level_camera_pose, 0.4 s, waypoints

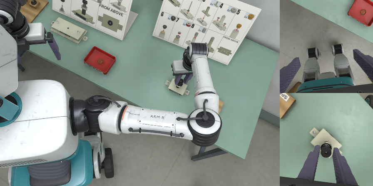R 246 957 418, 1 100 0, -99 1 -12, 31. L -319 759 409, 0 100 0, 99 0 14, 128. Base. Camera 1044, 6 94 35, 100 -6 0
R562739354501600500401501488031 L420690352500600500599500514128 B500500500

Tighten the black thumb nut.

R562739354500600500447500415031
